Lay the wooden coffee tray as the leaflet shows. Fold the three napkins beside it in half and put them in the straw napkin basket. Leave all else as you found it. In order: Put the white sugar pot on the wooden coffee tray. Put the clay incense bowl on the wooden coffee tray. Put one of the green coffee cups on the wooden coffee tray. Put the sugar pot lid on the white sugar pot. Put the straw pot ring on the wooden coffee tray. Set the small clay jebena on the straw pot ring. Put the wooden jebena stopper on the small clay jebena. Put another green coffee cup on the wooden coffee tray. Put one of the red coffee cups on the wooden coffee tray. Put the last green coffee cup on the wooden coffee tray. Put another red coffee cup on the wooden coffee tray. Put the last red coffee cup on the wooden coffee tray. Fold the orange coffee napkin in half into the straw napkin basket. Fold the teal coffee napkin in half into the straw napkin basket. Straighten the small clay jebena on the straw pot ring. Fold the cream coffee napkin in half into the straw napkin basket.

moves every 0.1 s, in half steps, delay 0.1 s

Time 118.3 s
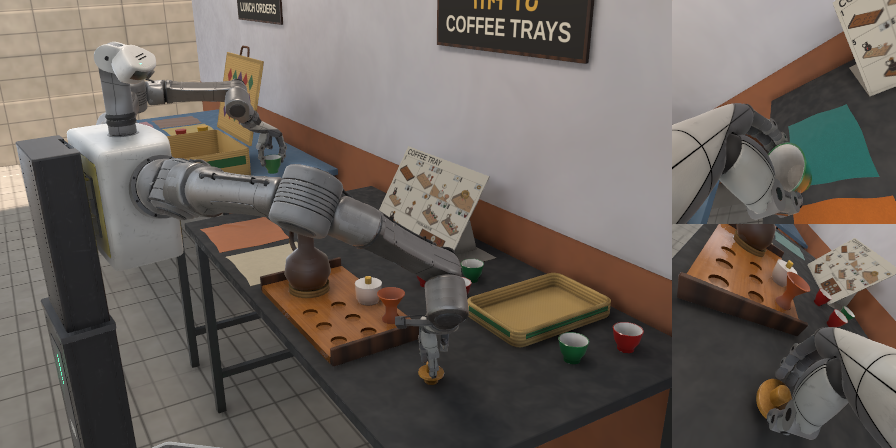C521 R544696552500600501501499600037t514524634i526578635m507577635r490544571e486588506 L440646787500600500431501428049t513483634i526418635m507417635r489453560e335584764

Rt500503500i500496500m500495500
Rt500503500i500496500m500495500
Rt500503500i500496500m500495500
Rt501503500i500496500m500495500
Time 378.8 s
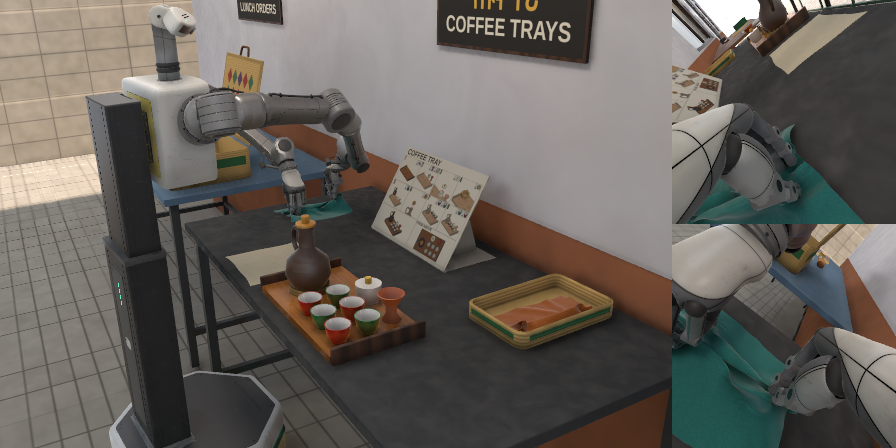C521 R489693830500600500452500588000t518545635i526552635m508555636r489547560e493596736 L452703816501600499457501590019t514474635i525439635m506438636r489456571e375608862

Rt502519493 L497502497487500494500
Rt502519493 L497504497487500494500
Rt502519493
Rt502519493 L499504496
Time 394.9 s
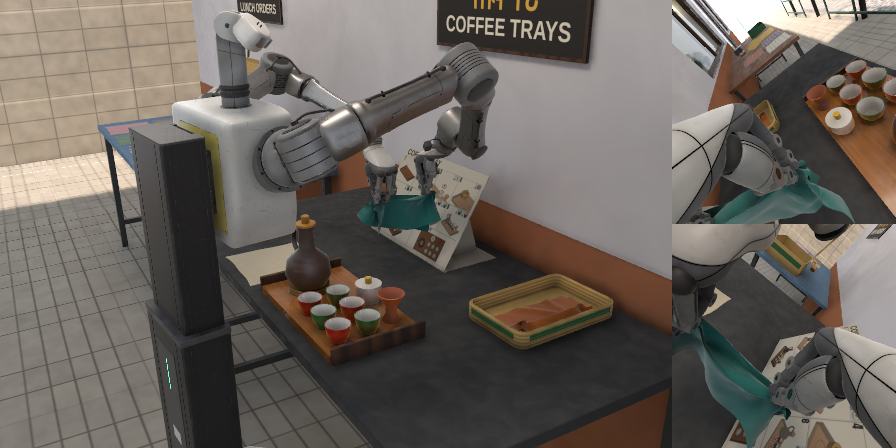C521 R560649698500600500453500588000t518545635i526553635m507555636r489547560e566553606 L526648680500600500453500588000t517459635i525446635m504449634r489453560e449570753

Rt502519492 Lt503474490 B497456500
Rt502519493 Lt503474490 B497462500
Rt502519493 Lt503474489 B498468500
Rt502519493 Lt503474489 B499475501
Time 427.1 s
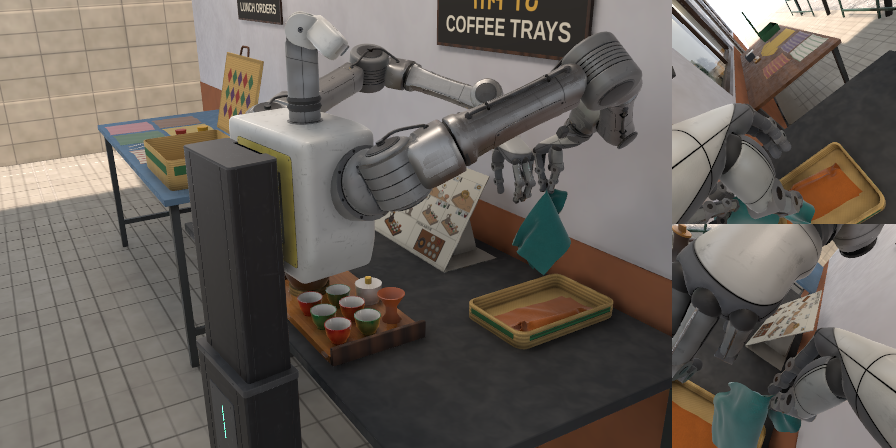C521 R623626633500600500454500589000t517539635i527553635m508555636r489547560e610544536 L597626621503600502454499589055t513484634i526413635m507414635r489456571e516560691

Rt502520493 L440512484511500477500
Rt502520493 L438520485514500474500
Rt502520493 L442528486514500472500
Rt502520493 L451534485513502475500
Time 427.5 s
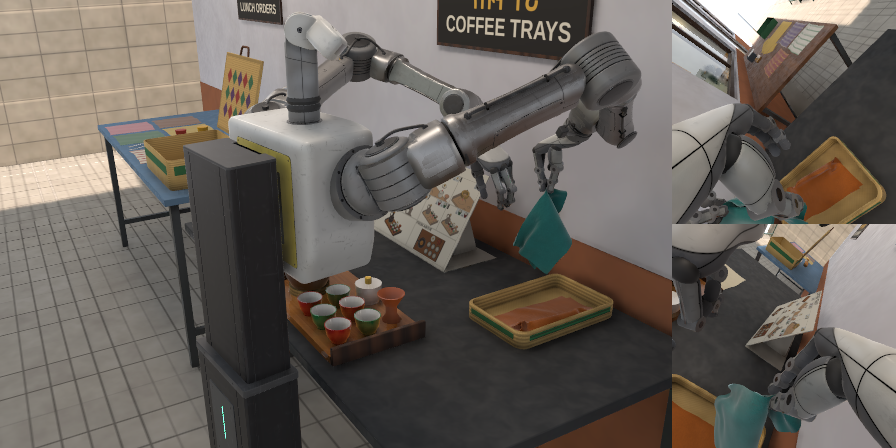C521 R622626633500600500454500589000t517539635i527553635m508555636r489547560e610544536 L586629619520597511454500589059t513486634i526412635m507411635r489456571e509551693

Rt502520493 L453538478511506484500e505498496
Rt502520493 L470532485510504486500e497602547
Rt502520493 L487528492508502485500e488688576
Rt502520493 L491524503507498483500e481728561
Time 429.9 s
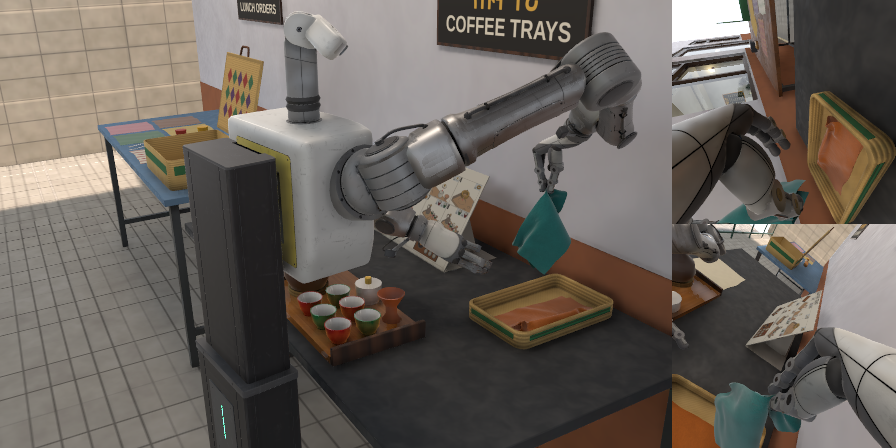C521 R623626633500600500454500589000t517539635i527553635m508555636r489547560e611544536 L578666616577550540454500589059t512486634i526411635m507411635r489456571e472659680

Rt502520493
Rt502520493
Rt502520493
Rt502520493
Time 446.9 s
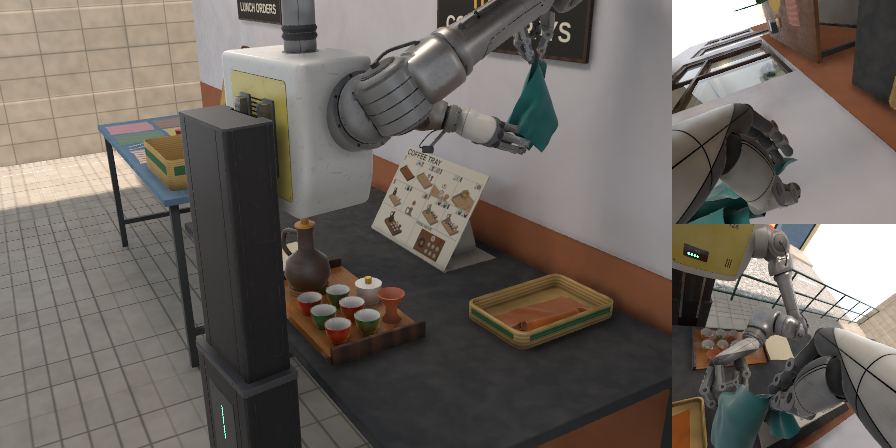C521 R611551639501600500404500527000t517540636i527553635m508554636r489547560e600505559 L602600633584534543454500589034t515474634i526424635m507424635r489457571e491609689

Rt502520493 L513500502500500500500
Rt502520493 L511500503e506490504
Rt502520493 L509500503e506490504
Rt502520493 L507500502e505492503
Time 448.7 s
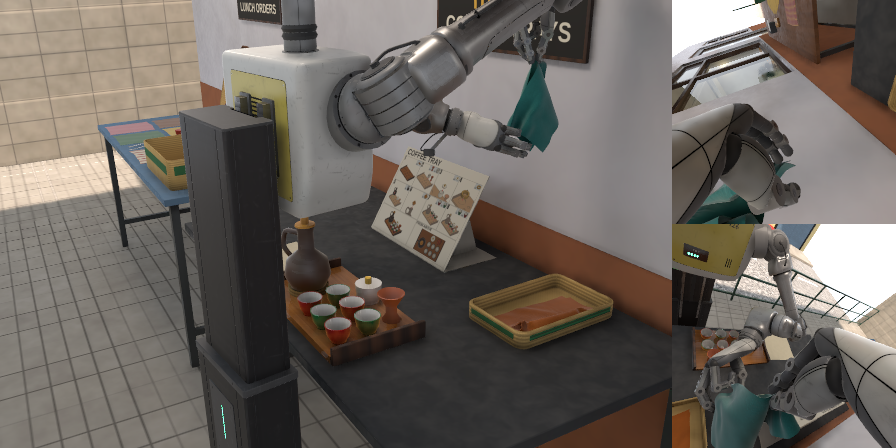C521 R611551639500600500404500527000t517540636i527553635m508554636r489547560e600505559 L602601631583534543454500589034t515474634i526424635m507424635r489457571e492611687

Rt502520493 L488498489e497504499
Rt502520493
Rt502520493 L497500497
Rt502520493
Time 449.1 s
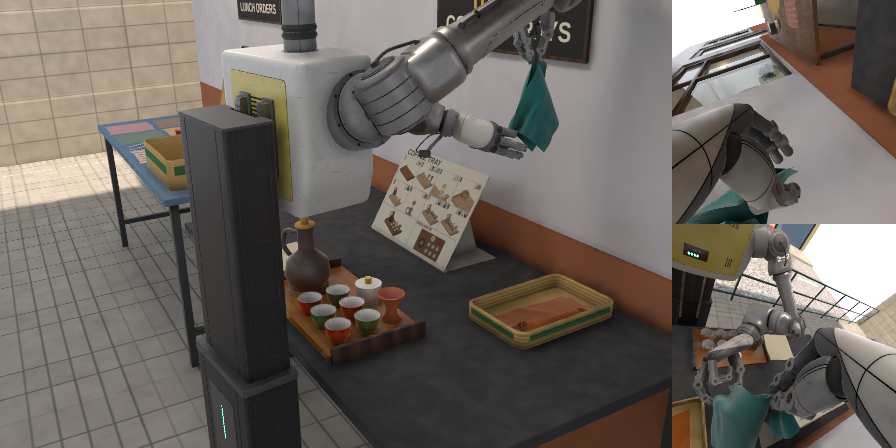C521 R611551639500600500404500527000t517540636i527553635m508554636r489547560e600505559 L600601629583534543454500589034t515474634i526424635m507424635r489457571e491612686

Rt502520493
Rt502520493 Lt499504500i499500500m500499500r500502500
Rt502520493 Lt498510500r499500503
Rt502520493
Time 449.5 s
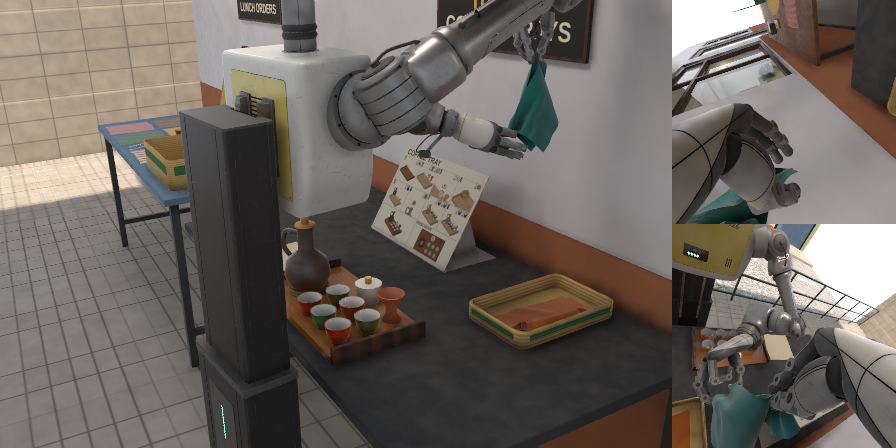C521 R611551639500600500404500527000t517540636i527553635m508554636r489547560e600505559 L600601629583534543454500589035t514475634i525424635m507424635r489457571e491612686

Rt502520493 Lt499506500r499500504
Rt502520493 Lr499500504
Rt502520493 Lr499499504
Rt502520493 Lr499499504
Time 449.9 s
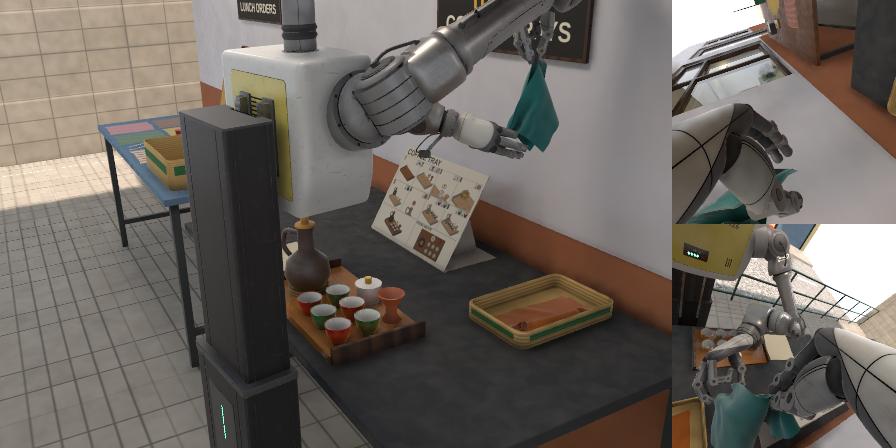C521 R611551639500600500404500527000t517540636i527553635m508554636r489547560e600504559 L600601629583534543454500589044t513484634i525424635m507423635r488457576e491612686

Rt502520493 Lr499499504
Rt502520493 Lr499499504
Rt502520493 Lr500499504
Rt502520493 Lr500499504
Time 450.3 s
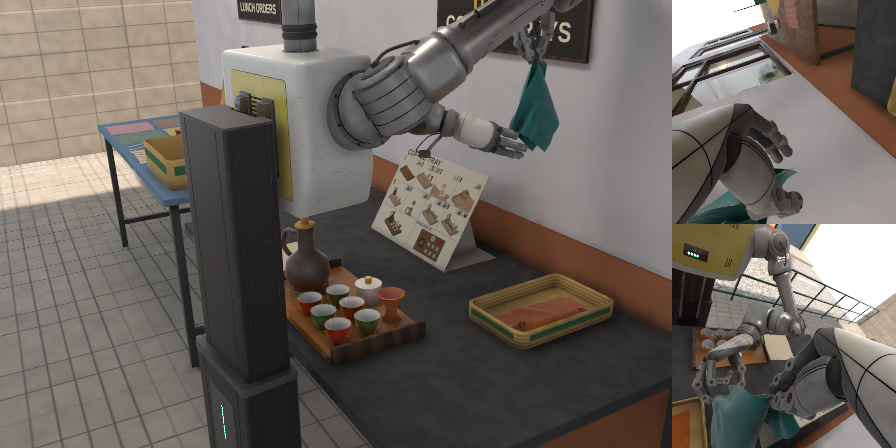C521 R611551639500600500404500527000t517540636i527553635m508554636r489547560e600504559 L600601629583534543454500589044t513484634i525424635m507423635r486456581e491612686

Rt502520493 Lr500499504
Rt502520493 Lr500498504
Rt502520493 Lr500498504
Rt502520493 Lr501498504
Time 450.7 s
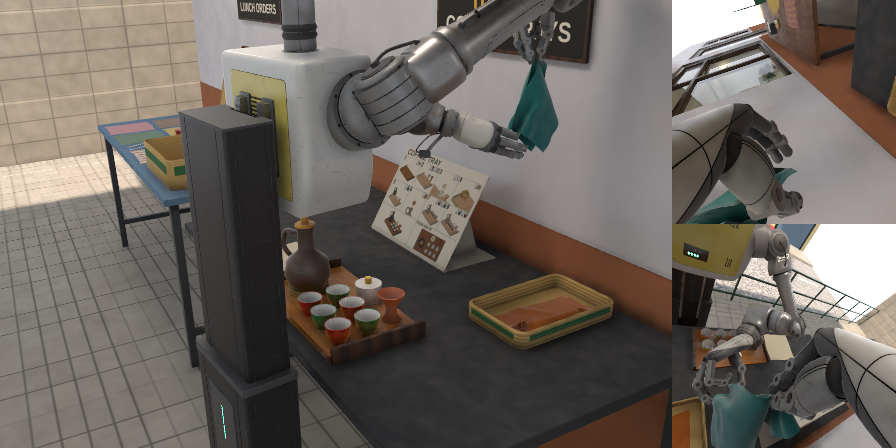C521 R611551639500600500404500527000t517540636i527553635m508554636r489547560e600505559 L600601629583534543454500589044t513484634i525424635m507423635r486455586e491612686

Rt502520493 Lr501498504
Rt502520493 Lr500498504
Rt502520493 Lr501503500
Rt502520493 Lr500502501
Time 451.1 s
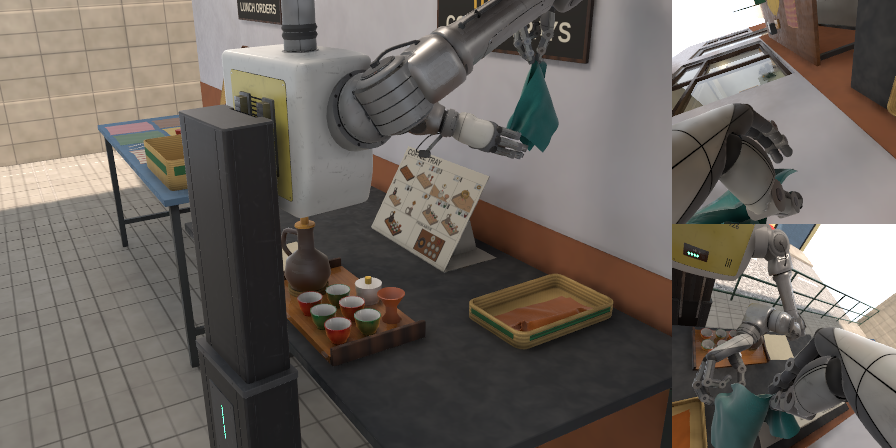C521 R611551639500600500404500527000t517540636i527553635m508554636r489547560e600505559 L600601629583534543454500589044t513484634i525424635m507423635r487452591e491612686

Rt502520493 Lr500498504
Rt502520493 Lr500498504
Rt502520493 Lr500498504
Rt502520493 Lr500497504
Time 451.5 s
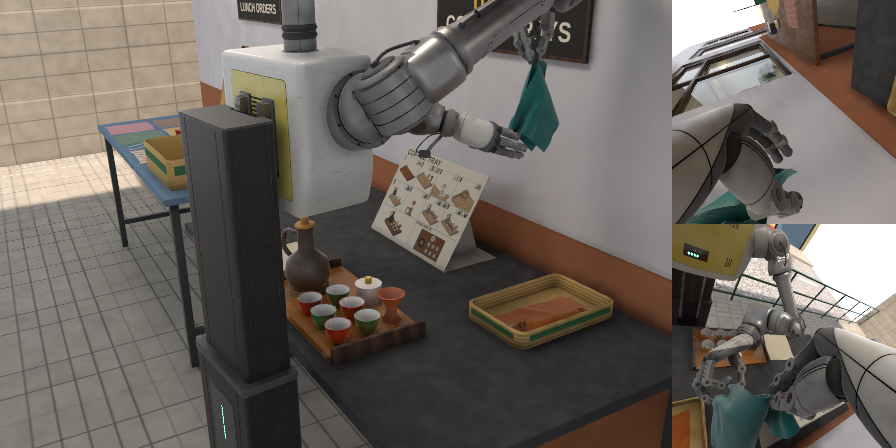C521 R611551639500600500404500527000t517540636i527553635m508554636r489547560e600505559 L600601629583534543454500589044t513484634i525424635m507423635r487452595e491612686

Rt502520493
Rt502520493 Lr500497504
Rt502520493 Lr501497503
Rt502520493 Lr500497503
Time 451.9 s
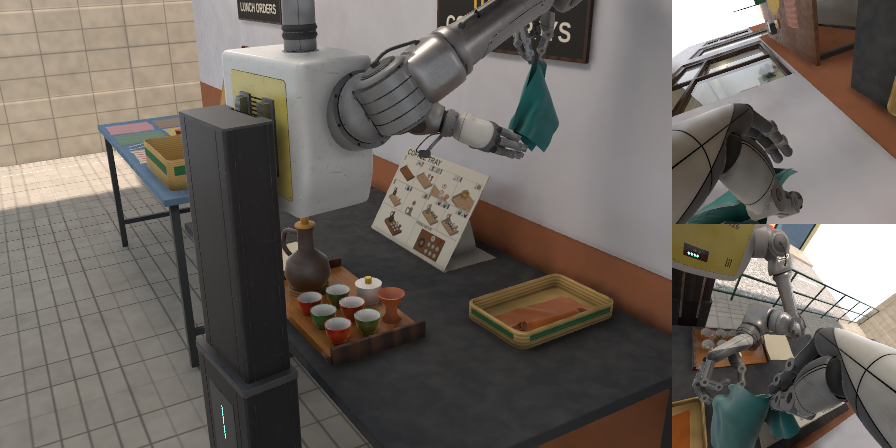C521 R611551639500600500404500527000t517540636i527553635m508554636r489547560e600505559 L600601629583534543454500589044t513484634i525424635m507423635r488449599e491612686

Rt502520493 Lr500497503
Rt502520493 Lr500497503
Rt502520493 Lr500497503
Rt502520493 Lr500497503
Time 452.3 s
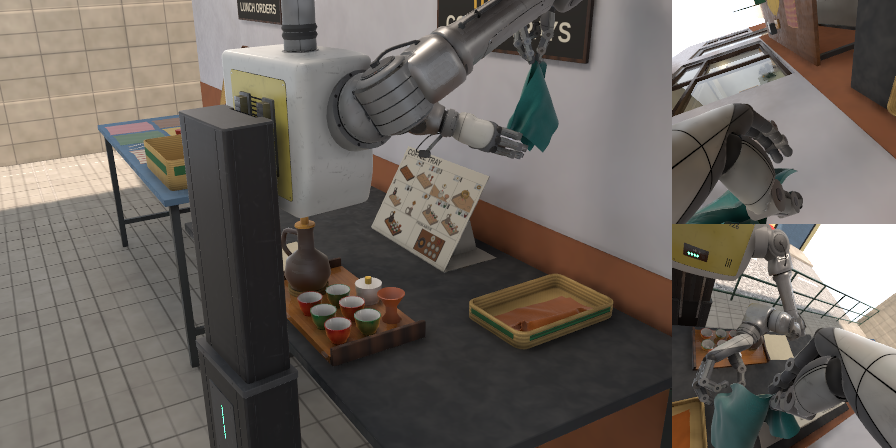C521 R611551639500600500404500527000t517540636i527553635m508554636r489547560e600505559 L600601629583534543454500589044t513484634i525424635m507423635r488445603e491612686

Rt502520493 Lt500502501i500496502m500499501
Rt502520493 Lt498510501i500488502m500490501r500495505
Rt502520493 Lt497515501i500474501m500484502r501481520
Rt502520493 Lt497521499i500473499m500469500r501462525
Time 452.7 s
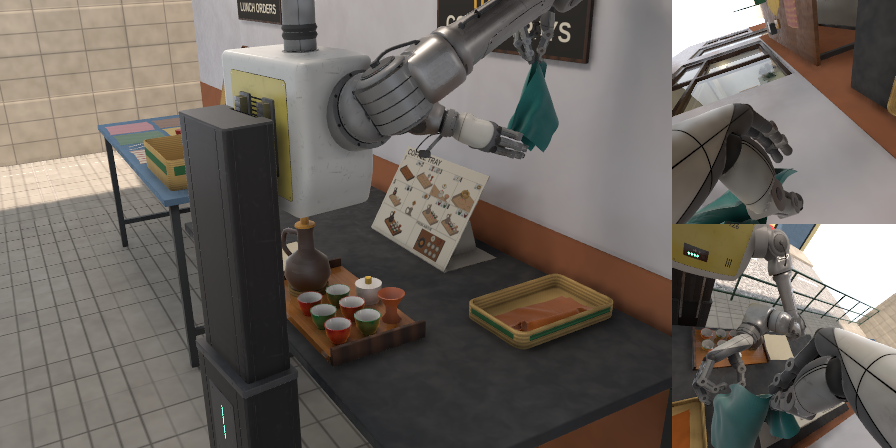C521 R611551639500600500404500527000t517540636i527553635m508554636r489547560e600505559 L600601629583534543454500589051t512487635i525419637m507421636r488442607e491612686

Rt502520493 Lt497516498i500477497r501460520
Rt502520493 Lm499482498r500468507
Rt502520493 Lt499505499i500495499r500480500
Rt502520493 Lr500489498
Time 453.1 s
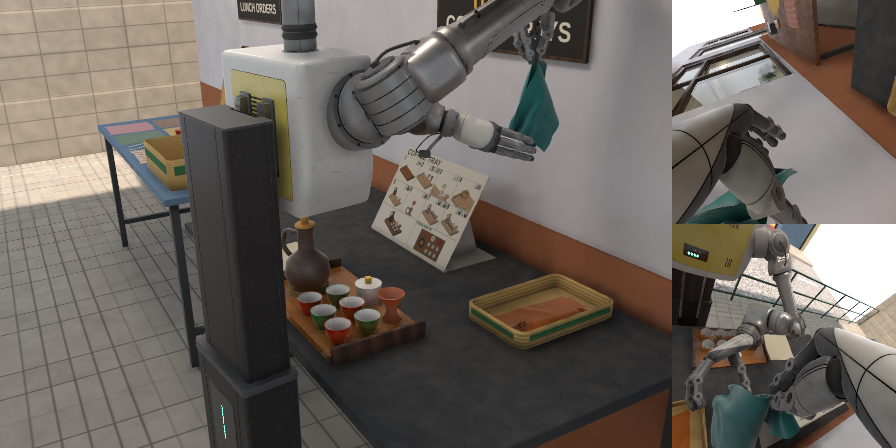C521 R611551639500600500404500527000t517540636i527553635m508554636r489547560e600505559 L600601629583534543454500589102t509508633i525389635m507391636r489398633e491612686

Rt502520493 Lr500494499
Rt502520493 L501498497
Rt502520493 L506496500
Rt502520493 L511494501
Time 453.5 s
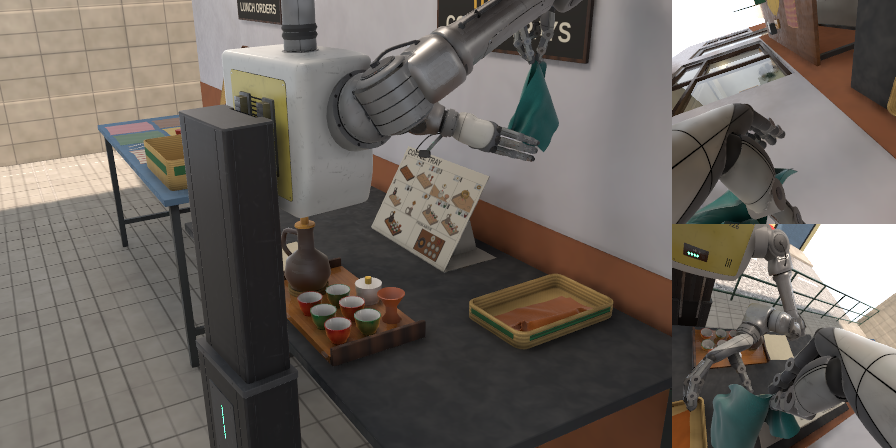C521 R611551639500600500404500527000t517540636i527553635m508554636r489547560e600505559 L600601629583534543454500589104t509511633i525388635m506388635r489387631e492612686

Rt502520493 L515492501
Rt502520493 L518492502499500498500
Rt502520493 L520492502
Rt502520493 L518492502
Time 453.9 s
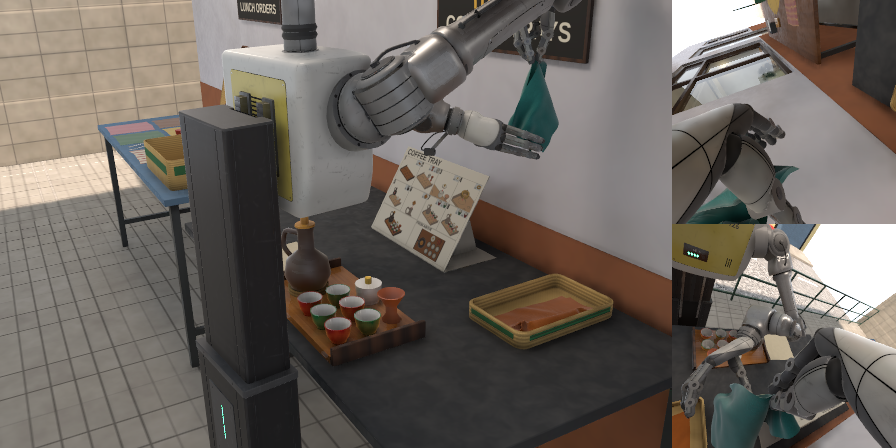C521 R611551639501600500404500527000t517540636i527553635m508554636r489547560e600504559 L603600630583534543454500589104t509511633i525388635m506388635r489386632e494611686

Rt502520493 L515492501e513484506
Rt502520493 L511494501e511486507
Rt502520493 L506496500
Rt502520493
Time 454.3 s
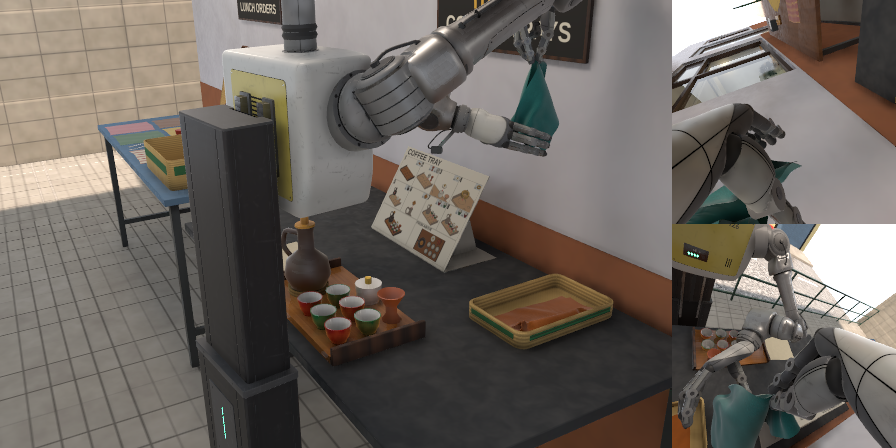C521 R611551639501600500404500527000t517540636i527553635m508554636r489547560e600505559 L607599630584534543454500589104t509511633i525388635m506388635r489386632e496609686

Rt502520493
Rt502520493
Rt502520493
Rt502520493 Lt501496501i500501500m500501500r500502500
Rt502520493 Lt501492501i500504501m500505500r500505500
Rt502520493 Lt502490501i500507500m500508500r500508500
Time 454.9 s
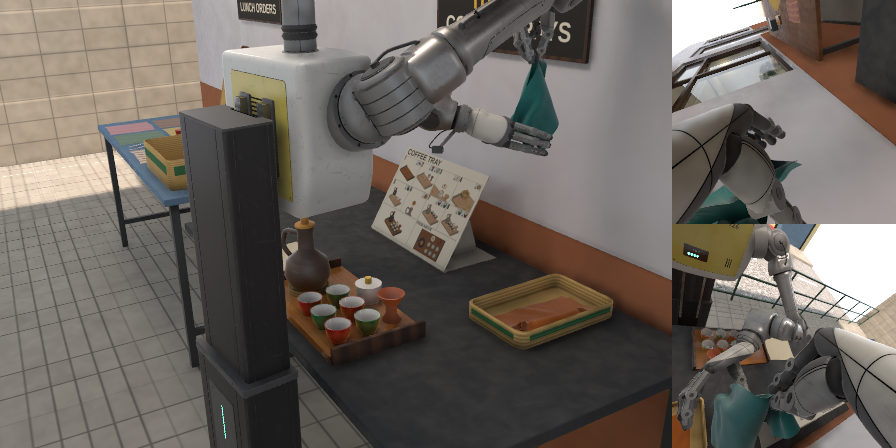C521 R611551639501600500404500527000t517540636i527553635m508554636r489547560e600505559 L607599631584534543454500589103t509508633i525389635m506388635r489388632e497609686

Rt502520493 Lt502490500i500510500m500510500r500510500
Rt502520493 Lt502490500i500510500m500510500r500511500
Rt502520493 Lt502490500i500510500m500511500r500511500
Rt502520493 Lt502490500i500510500m500511500r500511500
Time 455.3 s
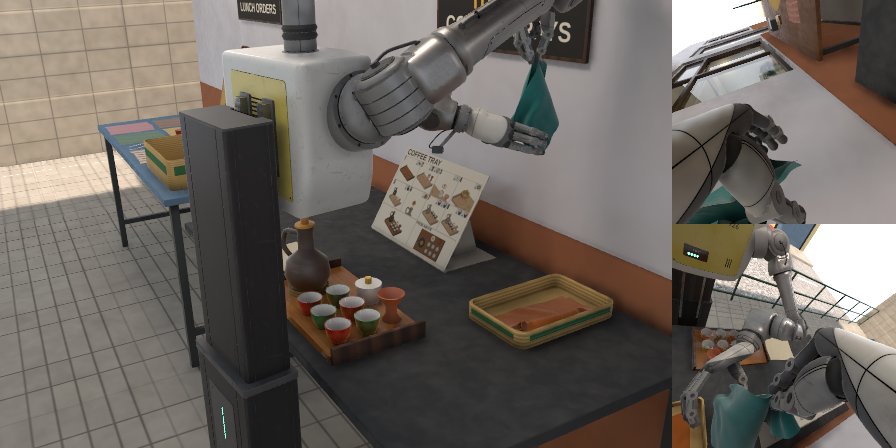C521 R611551639500600500404500527000t517540636i527553635m508554636r489547560e600505559 L607599631584534543454500589078t511495634i525401636m506401635r489400632e497609686

Rt502520493 Lt502489500i500511500m500511500r500511500
Rt502520493 Lt502490500i500511500m501511500r500511500
Rt502520493 Lt502490500i500511500m501511500r500511500
Rt502520493 Lt501491500i500511500m500511500r500511500
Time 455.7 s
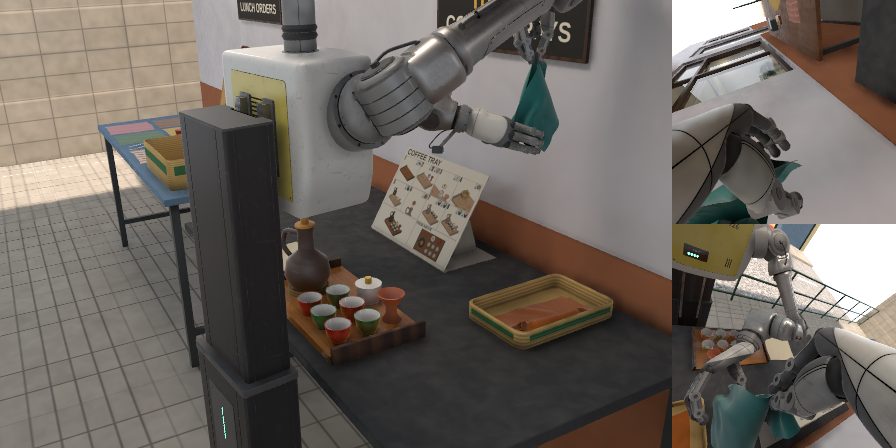C521 R611551639500600500404500527000t517540636i527553635m508554636r489547560e600505559 L607599631584534543454500589052t513483634i525414636m507415636r489414632e497609686

Rt502520493 Lt501491500i500511500m500511500r500511500
Rt502520493 Lt501493500i500506500m500505500r500505500
Rt502520493 Lt500498500i500504500m500504500r500504500
Rt502520493 Lt500501500m500501500
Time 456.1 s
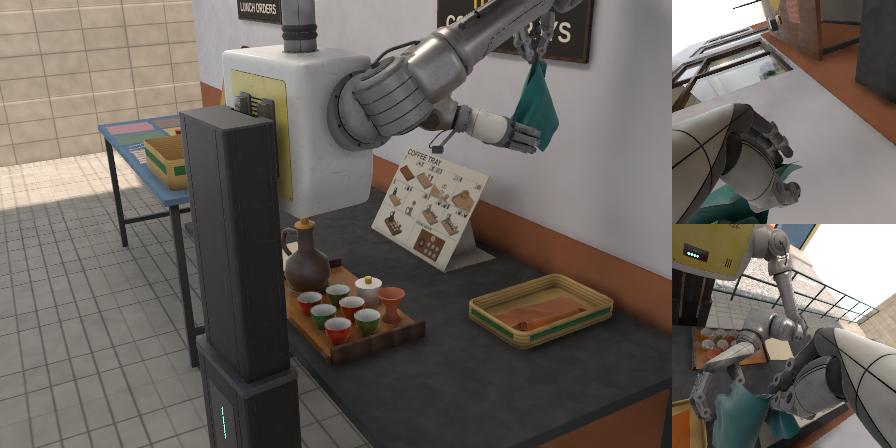C521 R611551639500600500404500527000t517540636i527553635m508554636r489547560e600505559 L607599631584534543454500589031t515473634i525426636m507426636r489425632e497609686

Rt502520493 Lt500498499i500504499m500503499r500505500
Rt502520493 Lt500500501i500501500m500501500r500501500
Rt502520493 Lt500499500i500502500r500501500
Rt502520493 Lt500494499i500504499m500502500r500503500
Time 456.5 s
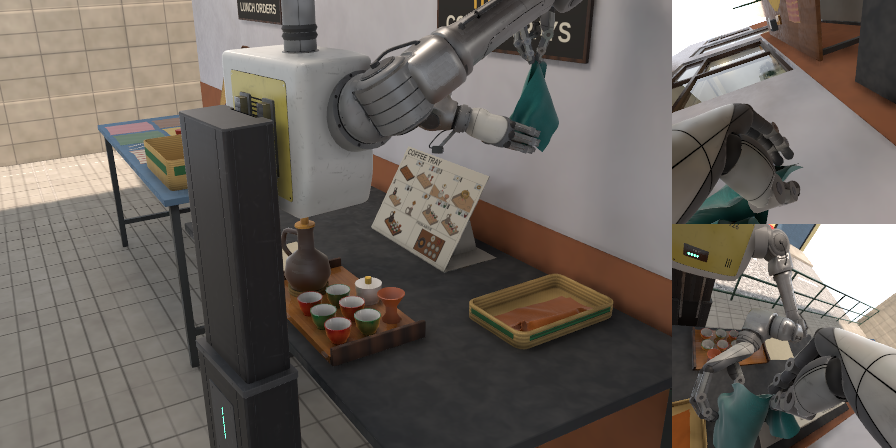C521 R611551639500600500404500527000t517540636i527553635m508554636r489547560e600505559 L607599631584534543454500589028t515473634i525428635m507428635r489428632e497609686

Rt502520493 Lt500499500i500499500m500499500r500499500
Rt502520493 Lm500499500
Rt502520493
Rt502520493
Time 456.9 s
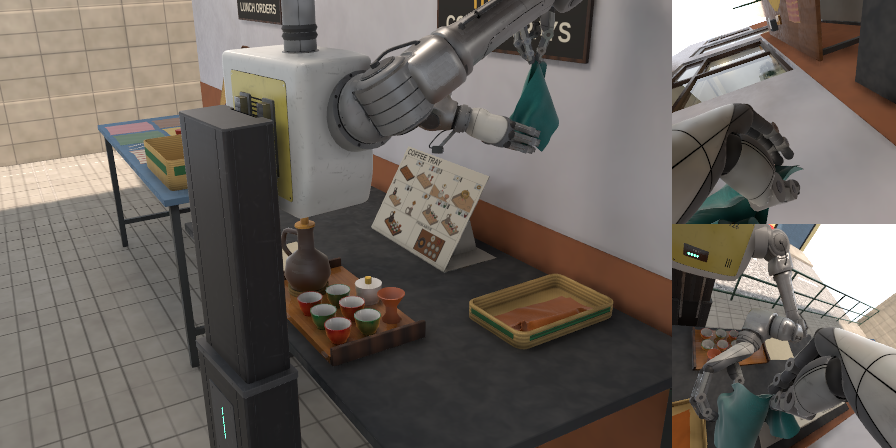C521 R611551639500600500404500527000t517540636i527553635m508554636r489547560e600505559 L607599631584534543454500589027t515471634i525428635m507427635r489428632e497609686

Rt502520493
Rt502520493
Rt502520493
Rt502520493
Rt502520493
Rt502520493
Rt502520493
Rt502520493
Rt502520493
Rt502520493
Rt502520493
Rt502520493
Rt502520493
Rt502520493
Rt502520493
Rt502520493
Rt502520493 Lt500498500i500502500m500502500r500502500
Rt502520493 Lt501494500i500505500m500505500r500506500
Rt502520493 Li500505500m500505500
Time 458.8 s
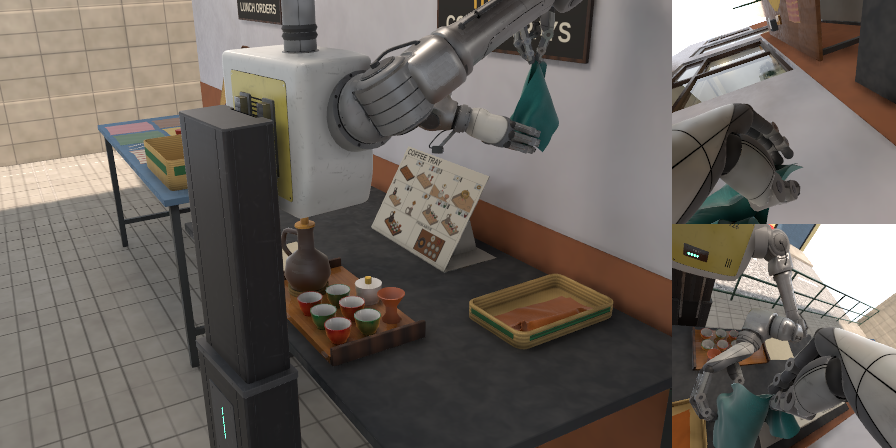C521 R611551639500600500404500527000t517540636i527553635m508554636r489547560e600505559 L607599631584534543454500589028t515471634i525428635m507427635r489427632e497609686

Rt502520493 Lt501495500i500505500m500505500r500506500
Rt502520493 Lt501495500i500505500m500505500r500506500
Rt502520493 Li500505500m500505500r500506500
Rt502520493 Lt501496500i500506500m500505500r500506500
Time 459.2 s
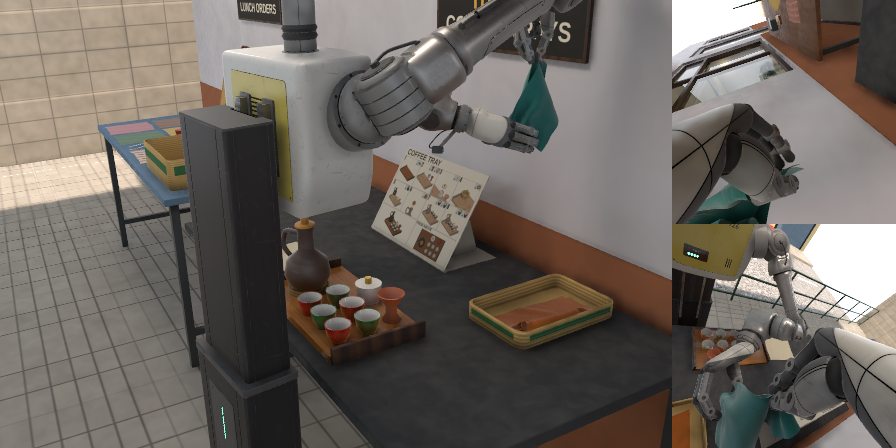C521 R611551639500600500404500527000t517540636i527553635m508554636r489547560e600505559 L607599631584534543454500589015t516465634i525434636m507434635r489435632e497609686

Rt502520493 Lt501496500i500506500m500505500r500506500
Rt502520493 Lt501496500i500506500m500505500r500506500
Rt502520493 Lt501496500i500506500m500506500r500506499
Rt502520493 Lt501496500i500506500m500506500r500506499
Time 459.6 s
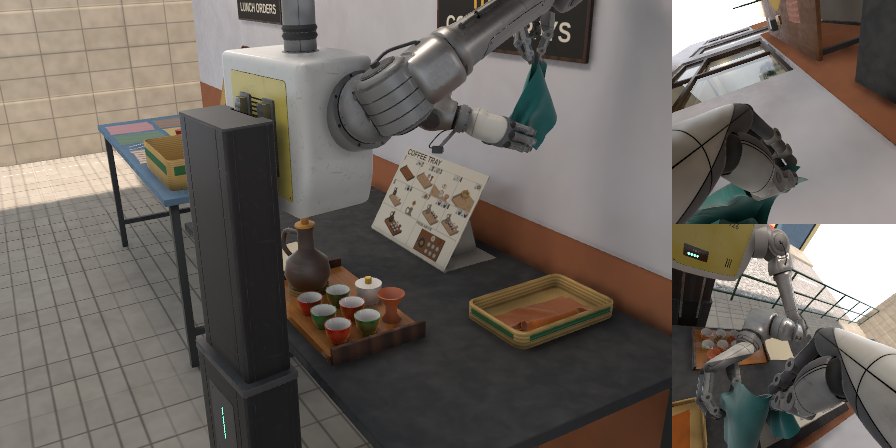C521 R611551639500600500404500527000t517540636i527553635m508554636r489547560e600505559 L607599631584534543454500589003t517460634i525441636m507440636r489443632e497609686

Rt502520493 Lt501496500i500506499m500506500
Rt502520493 Lt501494500m500506499
Rt502520493 Lt501493500
Rt502520493 Lt501493498i499504498
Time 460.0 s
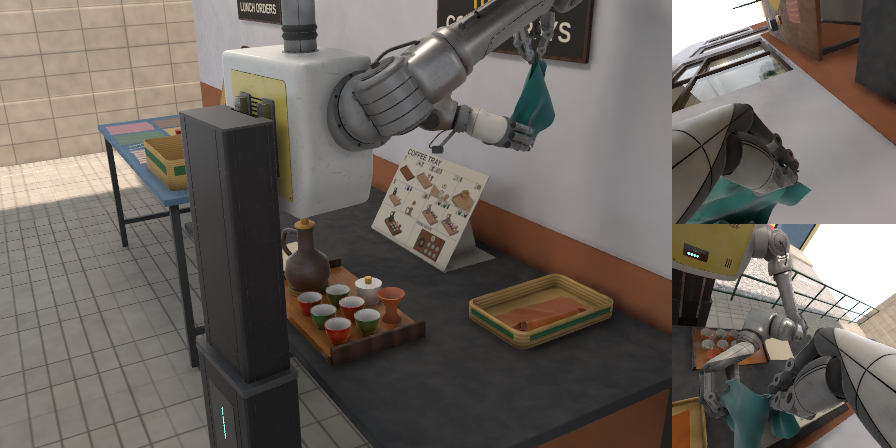C521 R611551639500600500404500527000t517540636i527553635m508554636r489547560e600505559 L607599631584534543454500589000t517459635i526446636m507445637r489448631e497609686

Rt502520493 Lt502485495i498508497m499507497
Rt502520493 Lt503479492i496512495m499509496
Rt502520493 Lt503478492i496512495
Rt502520493 Lt502479492
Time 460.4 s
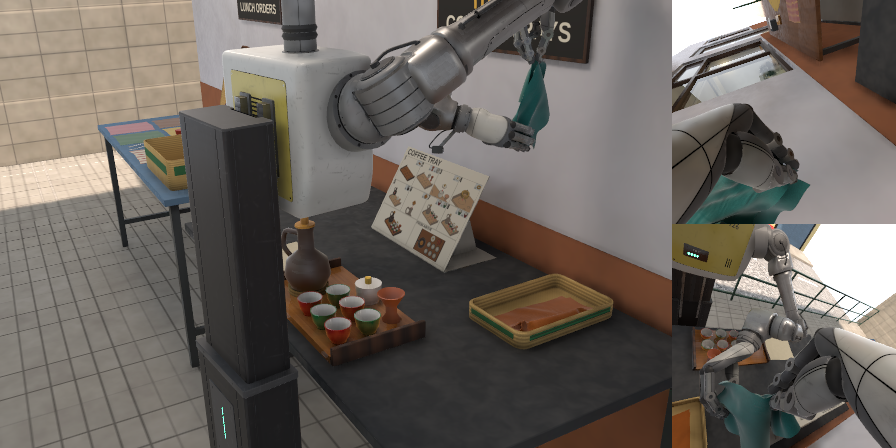C521 R611551639500600500404500527000t517540636i527553635m508554636r489547560e600505559 L607599631584534543454500589000t517457635i526447636m507447636r489449631e497609686

Rt502520493 Lt502479492
Rt502520493 Lt502479492
Rt502520493 Lt502479492m499507496
Rt502520493 Lt502479492
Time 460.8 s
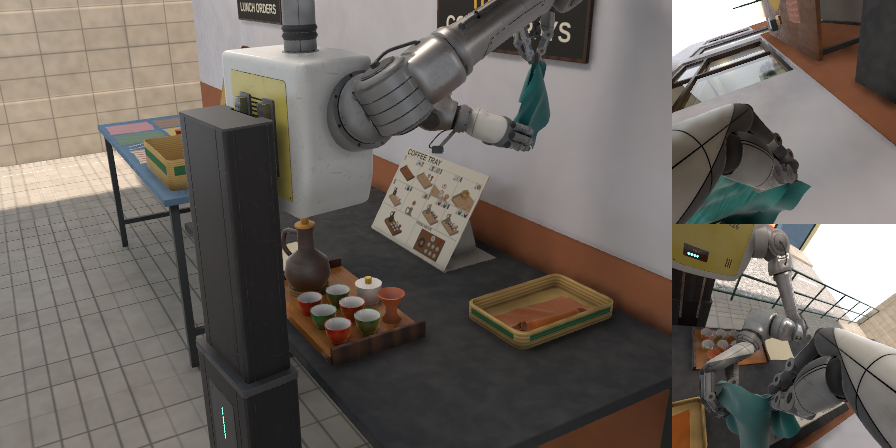C521 R611551639500600500404500527000t517540636i527553635m508554636r489547560e600505559 L607599631584534543454500589000t517456635i525446636m507447636r489449631e497609686

Rt502520493 Lt502479492
Rt502520493 Lt502479492
Rt502520493 Lt502479492
Rt502520493 Lt502480492
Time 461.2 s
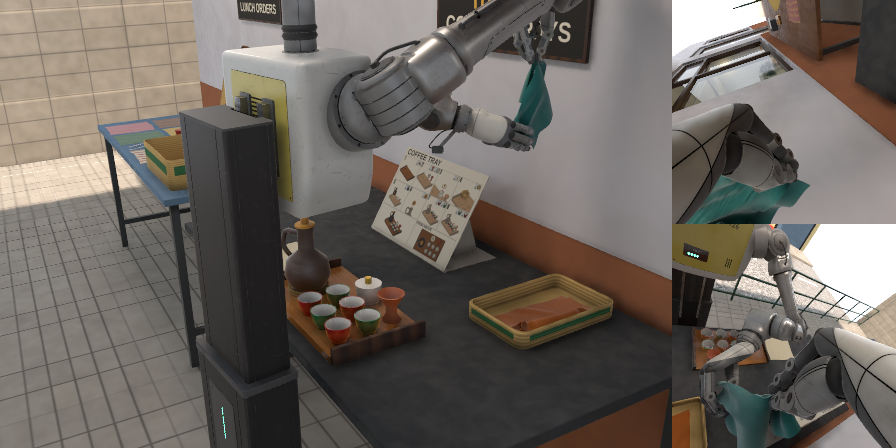C521 R611551639500600500404500527000t517540636i527553635m508554636r489547560e600505559 L607599631584534543454500589000t517456635i525446636m507448636r489449631e497609686

Rt502520493 Lt502480492
Rt502520493 Lt502480492
Rt502520493 Lt502480492
Rt502520493 Lt502480492
Rt502520493 Lt502480492
Rt502520493 Lt502480492
Rt502520493 Lt502480492
Rt502520493 Lt502480492
Rt502520493 Lt502480492
Rt502520493 L493494498499502503500t502480492
Rt502520493 L487490498497502505500t502480492
Rt502520493 L480486498496500508500t502480492
Rt502520493 L474482498493500511500t502480492
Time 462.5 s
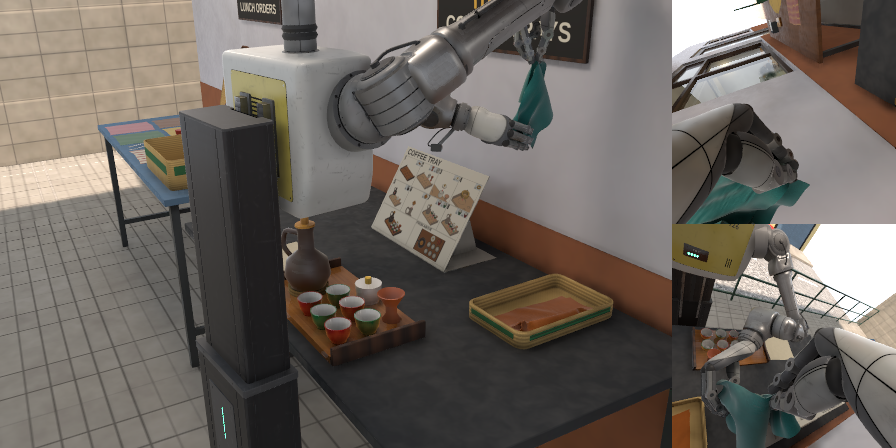C521 R611551639500600500404500527000t517540636i527553635m508554636r489547560e600505559 L606598631583536542455500589000t517456635i525447635m507448636r489449631e496607687

Rt502520493 L468478498492500515500t502480492
Rt502520493 L466478499492500515500t502480492
Rt502520493 L470480498494500515500t502480492
Rt502520493 L474482498494500513500t502480492
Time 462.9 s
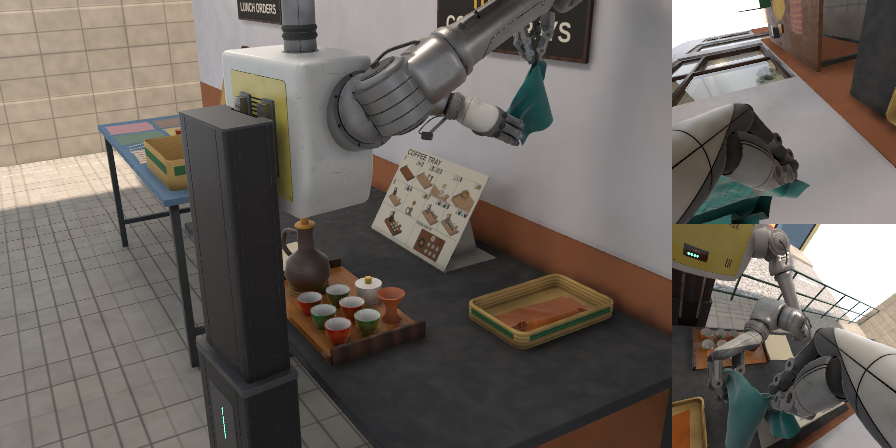C521 R611551639500600500404500527000t517540636i527553635m508554636r489547560e600505559 L600595630579545540455500589000t517456635i525447635m507448636r489449631e497604690

Rt502520493 L480486498495500510500t502480492
Rt502520493 L487490498t502480492
Rt502520493 L491494499499500503500t502480492
Rt502520493 Lt502480492
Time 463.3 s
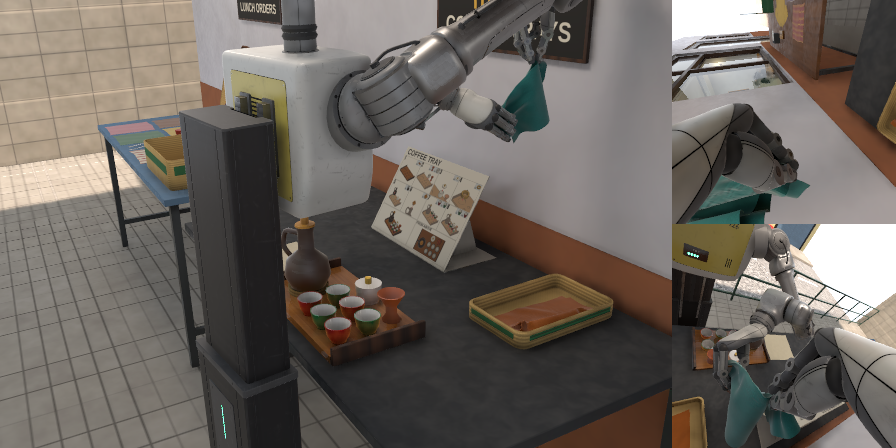C521 R611551639500600500404500527000t517540636i527553635m508554636r489547560e600505559 L596593630576552538455500589000t517456635i525447635m507448636r489449631e498601691

Rt502520493 L497498499t502480492
Rt502520493 Lt502480492
R497500497t502520493 Lt502480492
R499504498500504500500t502520493 L497496497499500504500t502480492
R501510497500508500500t502519493 L494494496497500509500t502480492e510484505
